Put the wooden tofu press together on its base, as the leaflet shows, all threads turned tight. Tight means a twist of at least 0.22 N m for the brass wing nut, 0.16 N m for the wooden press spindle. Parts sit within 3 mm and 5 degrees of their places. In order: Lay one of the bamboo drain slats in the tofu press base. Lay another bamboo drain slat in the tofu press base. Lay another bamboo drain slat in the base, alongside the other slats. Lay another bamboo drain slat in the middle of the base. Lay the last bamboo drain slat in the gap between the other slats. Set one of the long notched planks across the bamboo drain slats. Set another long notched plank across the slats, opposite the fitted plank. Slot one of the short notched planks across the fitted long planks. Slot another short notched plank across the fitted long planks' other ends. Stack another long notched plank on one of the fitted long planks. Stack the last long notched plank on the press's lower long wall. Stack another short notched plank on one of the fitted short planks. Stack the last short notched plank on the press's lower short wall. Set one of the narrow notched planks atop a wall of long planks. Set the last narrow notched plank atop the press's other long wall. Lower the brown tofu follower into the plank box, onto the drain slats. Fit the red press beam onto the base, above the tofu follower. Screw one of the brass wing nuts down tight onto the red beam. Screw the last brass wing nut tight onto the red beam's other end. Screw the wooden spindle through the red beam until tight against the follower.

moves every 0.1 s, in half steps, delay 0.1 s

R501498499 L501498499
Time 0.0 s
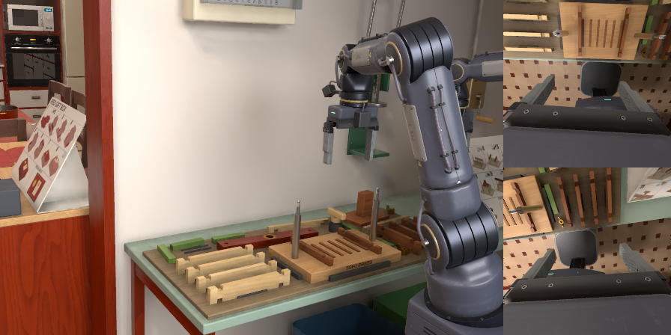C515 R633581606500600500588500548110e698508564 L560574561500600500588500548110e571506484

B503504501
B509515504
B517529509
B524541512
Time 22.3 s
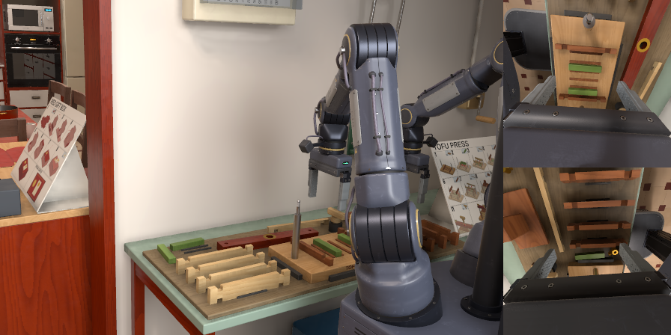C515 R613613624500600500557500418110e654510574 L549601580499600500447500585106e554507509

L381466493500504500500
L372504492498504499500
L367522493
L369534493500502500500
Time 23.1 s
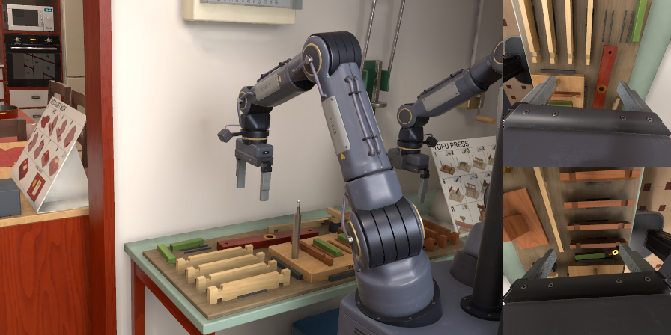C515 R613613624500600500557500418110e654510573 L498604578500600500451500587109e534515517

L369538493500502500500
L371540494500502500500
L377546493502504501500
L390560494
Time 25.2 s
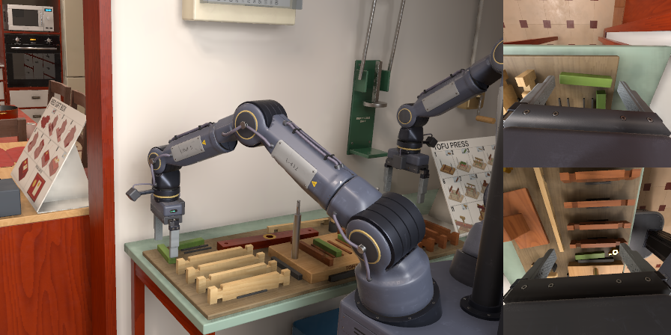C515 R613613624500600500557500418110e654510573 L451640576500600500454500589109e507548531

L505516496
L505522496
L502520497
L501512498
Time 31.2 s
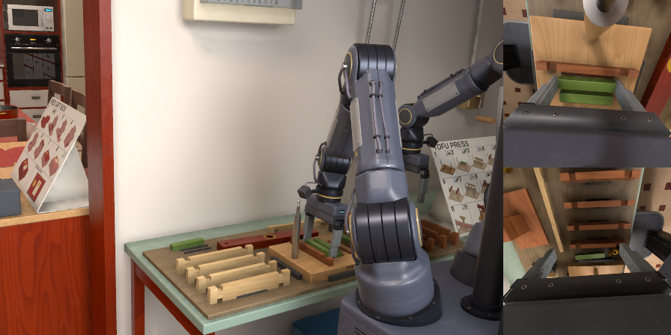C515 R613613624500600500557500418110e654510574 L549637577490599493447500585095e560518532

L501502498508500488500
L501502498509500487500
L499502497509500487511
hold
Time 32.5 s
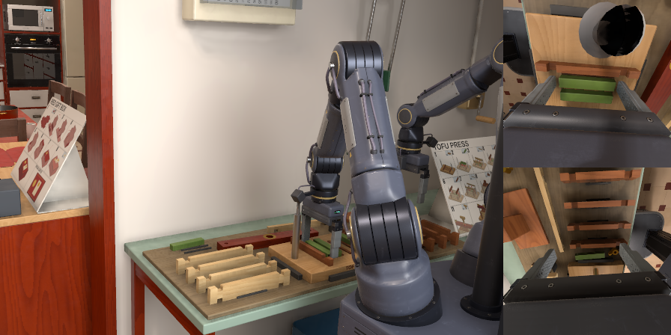C515 R613613624500600500557500418110e654510574 L549633577500600499447500585106e554515526

L499392497
L494380498500502500500
L486378500500506500500
L463386505500518500500
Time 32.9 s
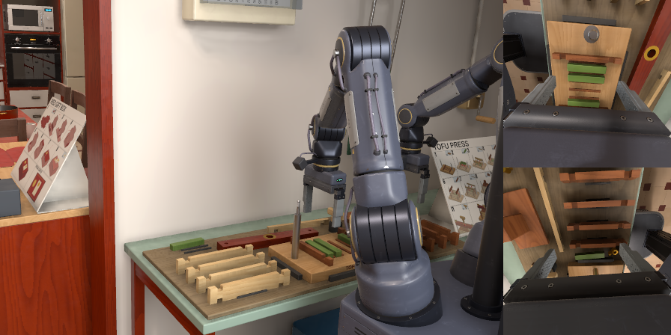C515 R613613624500600500557500418110e654510574 L548610577500600500449500586106e553508512

L437398510500532500500
L405436515500546500500
L383474520500556500500
L373510521499562502500
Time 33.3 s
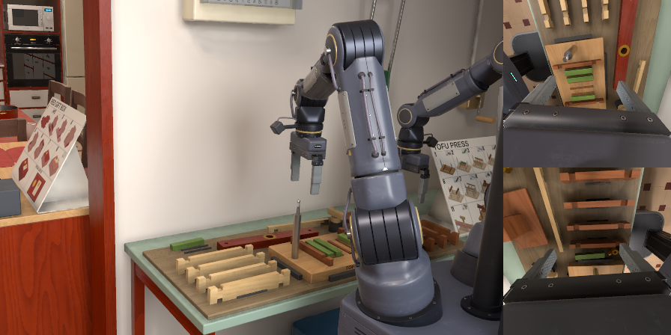C515 R613613624500600500557500418110e654510574 L531596580500600500476500597106e545508509

L373530521499564502500
L375540522500564500500
L373542521500562500503
L373542521502562501500
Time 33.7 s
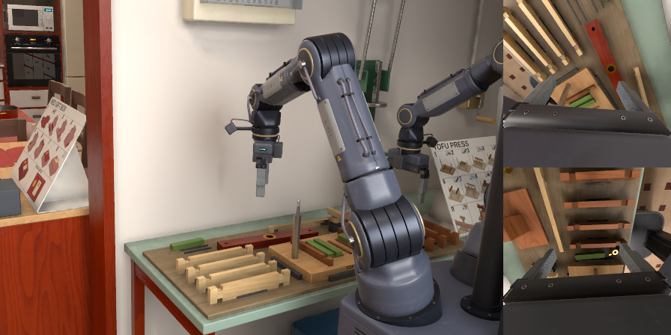C515 R613613624500600500557500418110e654510574 L504603585500600499521500598106e533516518

L375542522502562501504
L375546522502562501500
L379552522502560501500
L393566519502554501500
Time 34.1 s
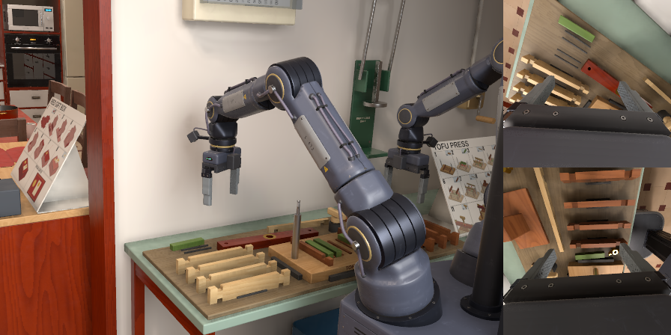C515 R613613624500600500557500418110e654510573 L478613590500600500560500580110e518531526

L409582516502546501500
L434598510502534501500
L457604508501522503500
L481582504501512503500
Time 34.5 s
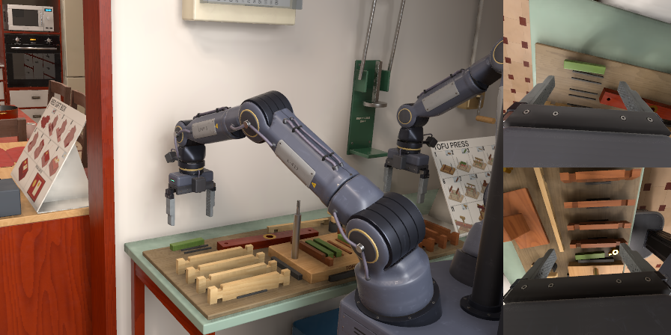C515 R613613624500600500557500418110e654510573 L463632592500600500578500562110e509548533

L494558501
L500526500
hold
hold
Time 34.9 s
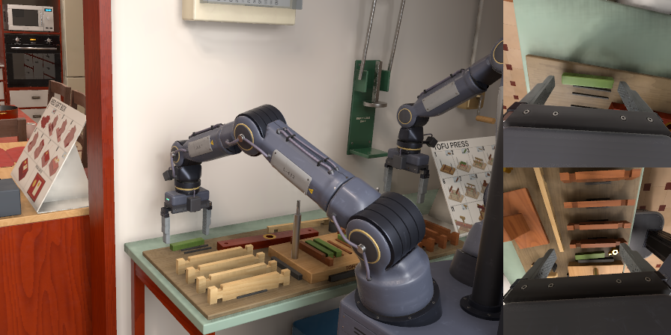C515 R613613624500600500557500418110e654510573 L462640593500600500580500560110e507553534

L503498499
hold
hold
L503498499
hold
L503498499
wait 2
L503508495500502500500
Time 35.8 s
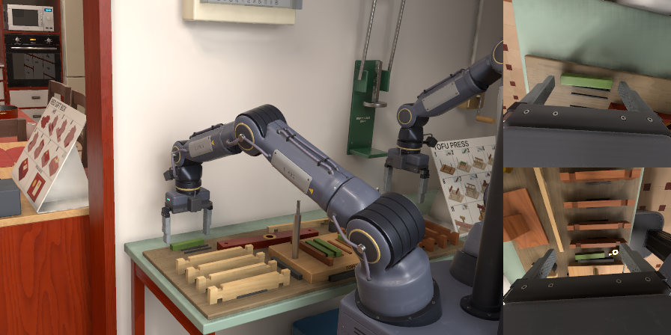C515 R613613624500600500557500418110e654510573 L463640593500600500580500560110e507553534

L504516493500504500500
L503522495
L501520498500502500500
L501512498
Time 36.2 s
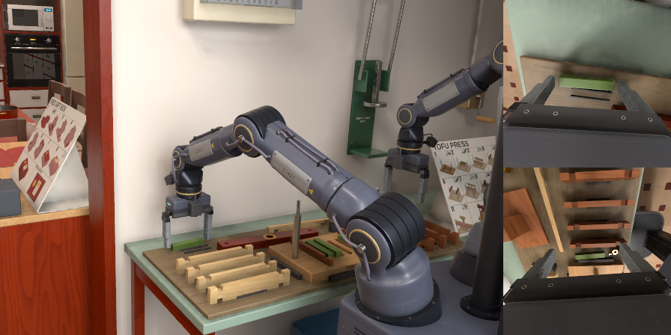C515 R613613624500600500557500418110e654510573 L463644592500600500581500559110e507554535

hold
hold
L501498498500500500470
hold
hold
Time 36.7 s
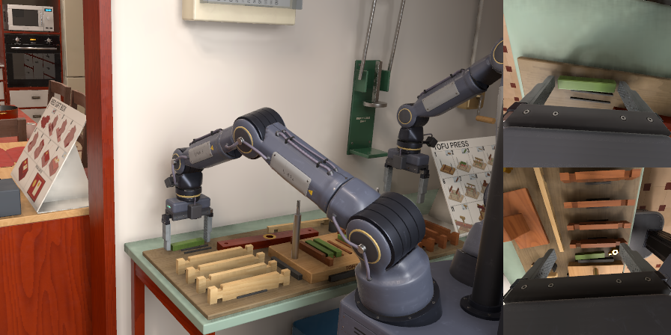C515 R613613624500600500557500418110e654510573 L463644592500600500581500559101e507554535

hold
hold
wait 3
L503480499
L506462499500502500500
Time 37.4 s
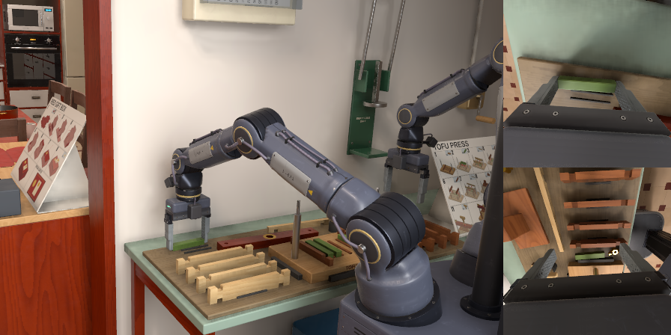C515 R613613624500600500557500418110e654510573 L463644592500600500581500559095e507554535

L521454497502510501500
L542464494502520501500
L576472492502534501500
L601480491502548501500
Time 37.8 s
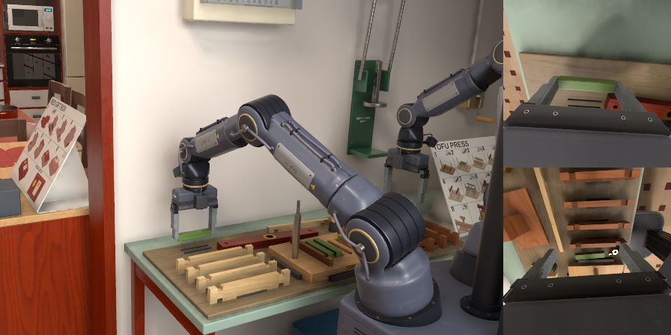C515 R613613624500600500557500418110e654510573 L474636592499600501590500543095e510544531

L619482488504558500500
L626482488504560500500
L629480487504560500500
L628480489503560499500
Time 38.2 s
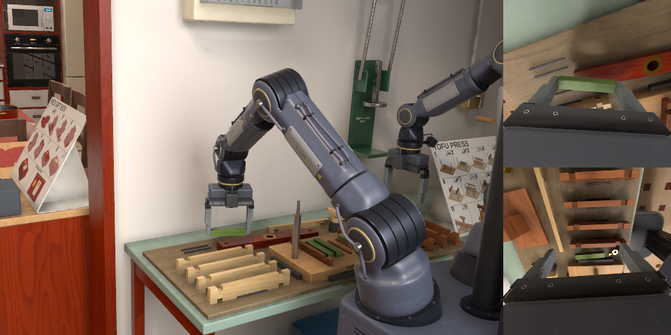C515 R613613624500600500557500418110e654510573 L500632589499600505600501501095e518530525

L629482487504562498500
L629482487504562498500
L626482488504560498500
L628482489504560498500
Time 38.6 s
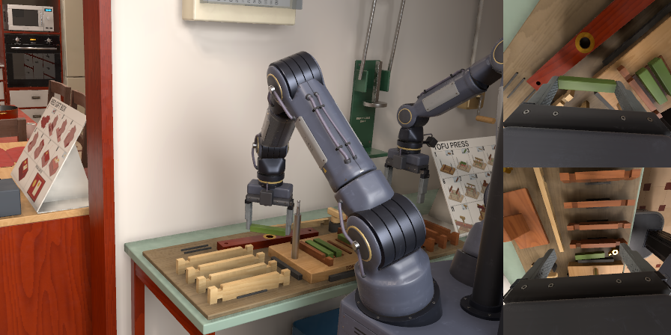C515 R613613624500600500557500418110e654510574 L523629588502600507593500463095e524523521

L626482488505560496500
L627482486503560495500
L622482487502558497500
L609488489502552497500
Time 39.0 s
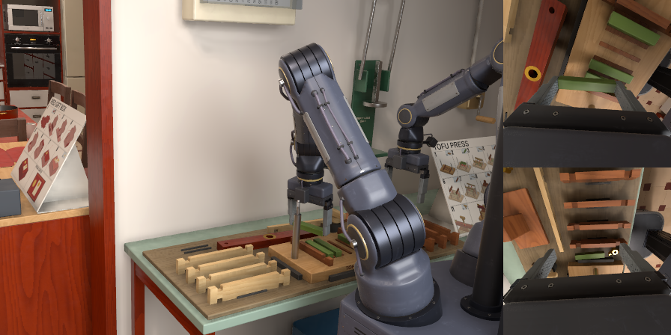C515 R613613624500600500557500418110e654510574 L549626585508599507569500427095e529520521

L580508489502538497500
L549528493502522497500
L522536495501510498500
L507534497
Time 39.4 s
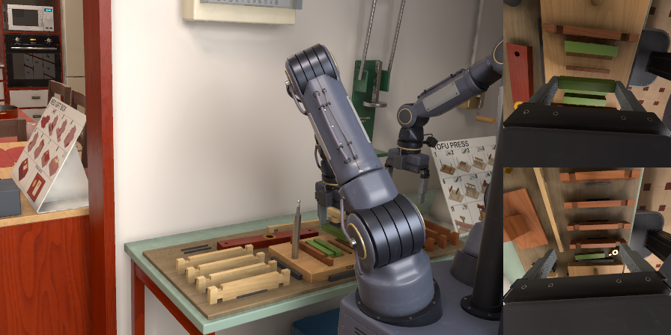C515 R613613624500600500557500418110e654510574 L561630584511599506553500415095e531521525

L501526498
L501516498
L499508497
L499502497
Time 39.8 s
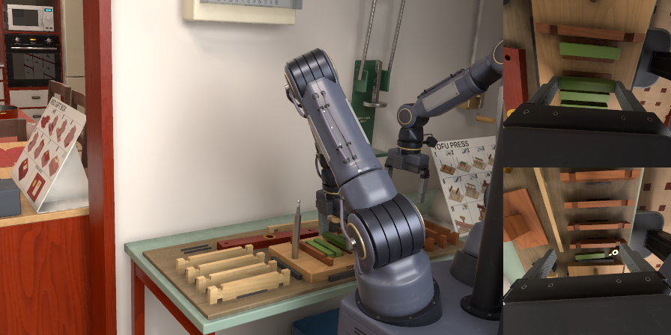C515 R613613624500600500557500418110e654510574 L561634584511599506553500415095e531523527

hold
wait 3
L498498499
hold
hold
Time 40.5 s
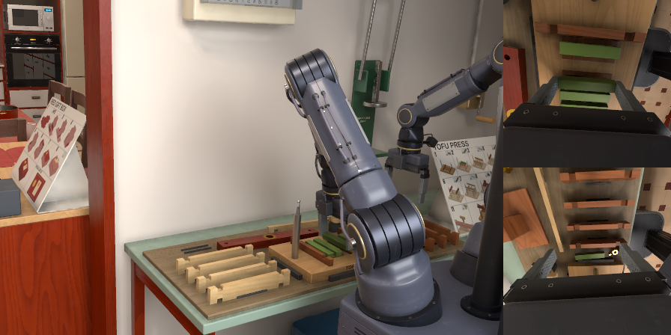C515 R613613624500600500557500418110e654510574 L561634584511599506553500416095e531523527

hold
L499502497
L498506496
L498510496501500503500
L499510497
L499508497
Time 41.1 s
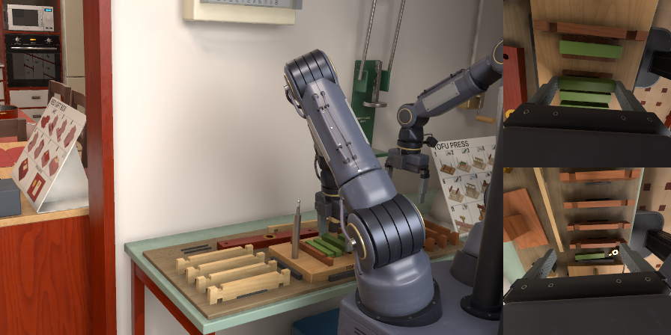C515 R613613624500600500557500418110e654510574 L561636584510599507553501415095e532524529

L498504496
L496502495498500503500
L498502496494500510500e510506514
L499504497491500513500
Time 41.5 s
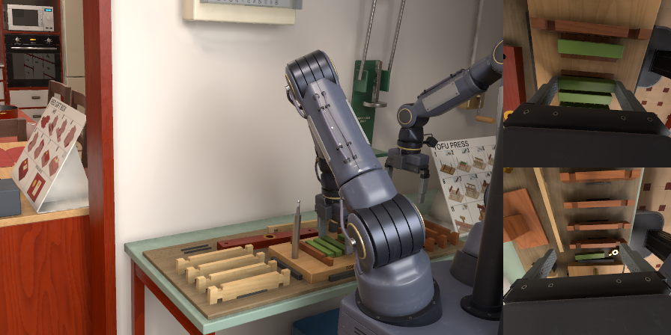C515 R613613624500600500557500418110e654510574 L561637584507600505553501415095e533524530

L498504499491500513500
L498502499494500510511
hold
L499500497499500502500
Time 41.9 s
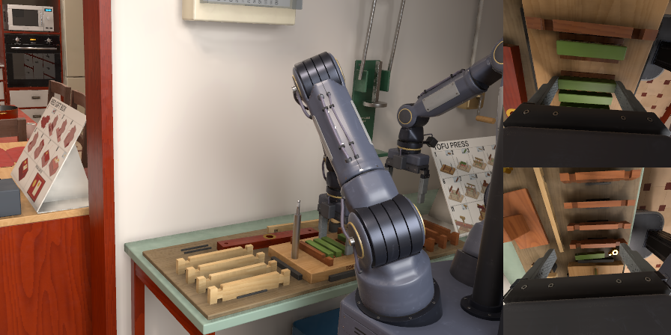C515 R613613624500600500557500418110e654510574 L561637584500600500553500415095e536525533

hold
hold
hold
hold
